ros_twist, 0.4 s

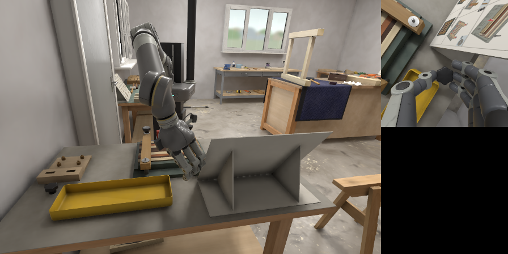R 694 293 982, -21 28 -94, 63 77 9, 34, tips 0 -29 176, 30 24 178, 0 28 178, -30 24 177. Base. Camera 1248 400 1353, -91 -16 -37, -19 98 3

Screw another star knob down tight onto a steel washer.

twist: {linear: {x: -0.069, y: 0.009, z: 0.222}, angular: {x: 0.00, y: 0.00, z: 0.55}}
gripper: {position: 0.019}
thumb: {thumb_x: 0.000, thumb_y: 0.005, thumb_z: -0.002}
index: {index_x: 0.000, index_y: -0.004, index_z: -0.003}
middle: {middle_x: 0.000, middle_y: 0.000, middle_z: 0.000}
ring: {ring_x: 0.000, ring_y: 0.000, ring_z: 0.000}
cmd_vel: {linear: {x: 0.000, y: 0.000}, angular: {z: 0.000}}
